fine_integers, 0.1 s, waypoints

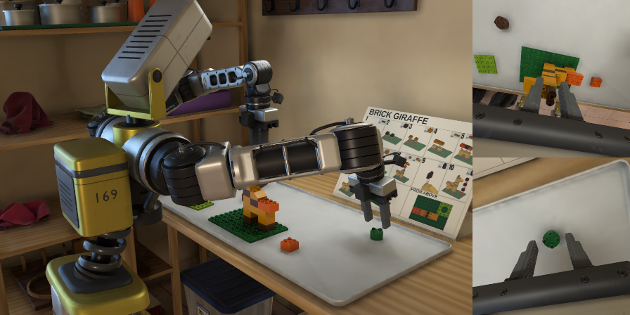R 558 -221 55, 24 -1 -97, -1 -100 0, 46. L 389 41 202, 1 0 -100, 3 -100 0, 26. Base. Camera -346 -1005 549, 52 81 -27, 84 -54 -3
55804,-22149,5541,31135,-105,3834,4606,38937,4090,20241,-31376,-453,-182,2627,0,0,0

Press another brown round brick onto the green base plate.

55825,-22117,5509,31171,-54,3740,4607,42068,7013,18138,-31390,641,-1060,3127,0,2,4
